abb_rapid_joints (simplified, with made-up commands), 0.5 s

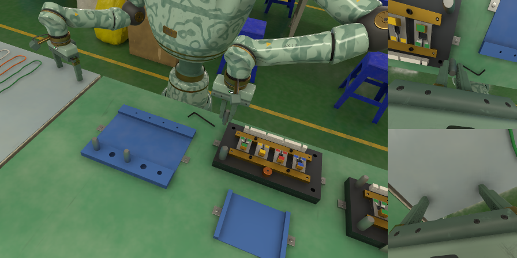R joints 6 -2 15 102 130 130 118, 359 -310 14, 0 0 -100, 0 -100 0, 110. L joints 38 77 -78 137 75 -85 106, 234 308 100, 0 0 -100, 28 -96 0, 17. Torso joints 433. Base. Camera 794 529 644, -59 -35 -73, -60 80 11
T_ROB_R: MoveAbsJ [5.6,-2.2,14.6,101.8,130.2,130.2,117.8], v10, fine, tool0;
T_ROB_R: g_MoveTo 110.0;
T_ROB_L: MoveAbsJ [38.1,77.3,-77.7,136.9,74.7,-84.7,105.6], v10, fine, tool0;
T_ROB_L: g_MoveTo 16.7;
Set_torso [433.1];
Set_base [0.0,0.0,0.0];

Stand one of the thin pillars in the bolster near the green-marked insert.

T_ROB_R: MoveAbsJ [5.6,-2.2,14.5,101.8,130.1,130.2,117.8], v10, fine, tool0;
T_ROB_L: MoveAbsJ [32.1,82.5,-80.5,137.4,64.9,-75.4,102.7], v100, fine, tool0;
T_ROB_L: g_MoveTo 0.0;
Set_base [-0.1,0.0,0.0];
